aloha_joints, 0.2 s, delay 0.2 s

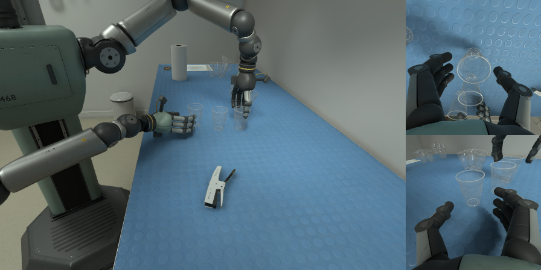R joints 52 -10 -87 94 -18 -16 145, 257 437 778, -13 97 -22, 99 13 0, 77, tips 0 -48 145, 23 46 147, 0 47 147, -23 47 147. L joints 0 124 -21 94 -66 33 -116, 370 639 813, 1 -1 -100, 86 -51 1, 79, tips 0 49 145, 23 -47 147, 0 -47 147, -23 -47 147. Torso joints 490. Camera 900 37 1160, -68 52 -52, 60 80 2
[0.007, 2.166, -0.370, 1.645, -1.150, 0.570, -2.018, 0.63, 0.000, 0.049, 0.145, 0.023, -0.047, 0.147, 0.000, -0.047, 0.147, -0.023, -0.047, 0.147, 0.908, -0.178, -1.524, 1.647, -0.309, -0.274, 2.534, 0.61, 0.000, -0.048, 0.145, 0.023, 0.046, 0.147, 0.000, 0.047, 0.147, -0.023, 0.047, 0.147, 0.490]

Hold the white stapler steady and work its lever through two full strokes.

[0.012, 2.201, -0.359, 1.632, -1.172, 0.611, -2.034, 0.62, 0.000, 0.049, 0.145, 0.023, -0.048, 0.147, 0.000, -0.047, 0.147, -0.023, -0.048, 0.147, 0.981, -0.058, -1.438, 1.832, -0.405, -0.468, 2.647, 0.62, 0.000, -0.048, 0.145, 0.023, 0.047, 0.147, 0.000, 0.047, 0.147, -0.023, 0.047, 0.146, 0.490]
